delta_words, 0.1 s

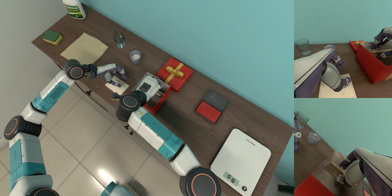R -12 669 332, 23 93 30, 47 -37 80, 21, tips 15 29 122, 21 65 123, 4 65 123, -12 65 119, -28 68 108. L -159 708 388, 55 76 -35, -54 0 -84, 35, tips 15 -22 122, 21 -73 123, 4 -73 123, -12 -73 119, -27 -73 107. Camera 1552, -4 92 38, 100 5 0

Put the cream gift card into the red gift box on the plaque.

R up 3 tipaway 0 close 1t500500500i500499500m500500500r500500500l500500500 L down 1t500500500i500500500m500500500r500500500l500500500
